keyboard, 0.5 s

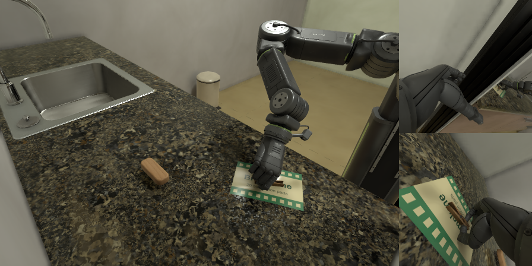R 147 449 398, -36 93 1, -17 -6 -98, 3, tips 14 27 90, 15 48 92, 6 37 57, -9 35 50, -18 34 46. L 627 321 209, -71 31 63, 63 -11 77, 81, tips 13 10 103, 18 -89 104, 3 -89 105, -11 -90 102, -24 -88 86. Camera 1361, 0 60 80, 100 0 0

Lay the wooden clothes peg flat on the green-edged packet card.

R> z7 thumb 0 -4 1 index -1 6 1 ring 0 0 2
